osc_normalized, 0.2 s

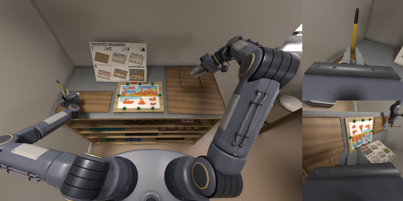R 559 -245 271, -1 64 -77, -1 77 64, 28. L 573 595 99, 81 58 -12, 58 -81 -1, 12. Base. Head 0 56. Camera 44 1 767, 56 0 -83, 0 -100 0

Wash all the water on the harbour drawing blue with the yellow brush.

[0.000, 0.000, 0.000, 0.000, 0.000, 0.000, 0.50, 0.047, -0.064, 0.000, 0.000, 0.000, 0.000, 1.00, 0.000, 0.000, 0.000, 0.000, 0.000]
